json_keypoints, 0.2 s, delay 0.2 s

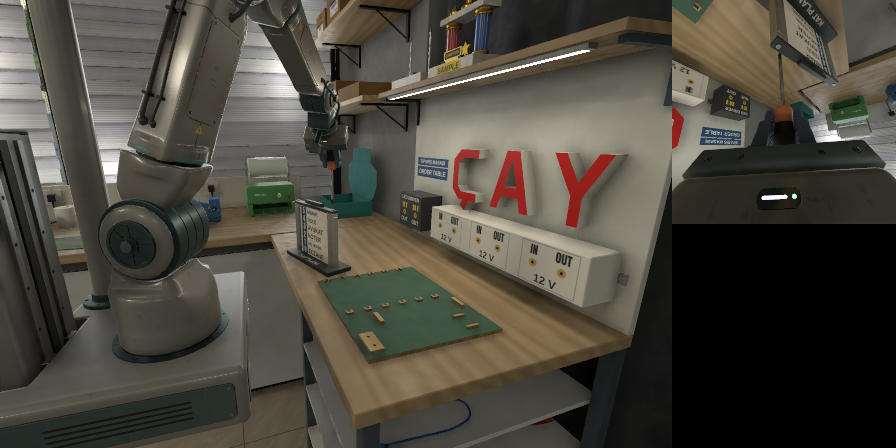R 431 406 1218, 29 63 -72, -90 44 1, 27. Base. Camera 193 -513 1285, 25 93 -25, 96 -27 -2
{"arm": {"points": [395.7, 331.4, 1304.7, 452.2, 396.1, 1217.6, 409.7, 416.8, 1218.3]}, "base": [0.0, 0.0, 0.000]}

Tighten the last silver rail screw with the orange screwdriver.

{"arm": {"points": [396.1, 332.4, 1299.6, 448.3, 399.1, 1212.5, 414.8, 415.5, 1213.0]}}
